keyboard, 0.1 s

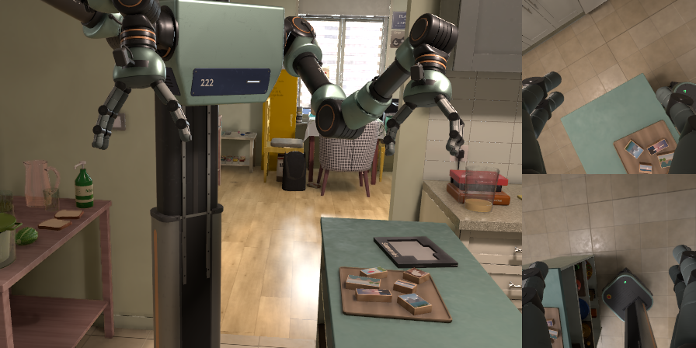R -196 146 876, 9 94 -32, -99 13 11, 126, tips 0 -75 146, 12 74 147, -12 74 147. L 301 166 962, -16 87 -47, -80 17 58, 100, tips 0 60 146, 12 -57 147, -12 -57 147. Base. Camera 619, 1 23 97, 100 -3 0

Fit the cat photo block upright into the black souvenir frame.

L> d14 f15 w13 k1 l3 x13 thumb 0 -2 0
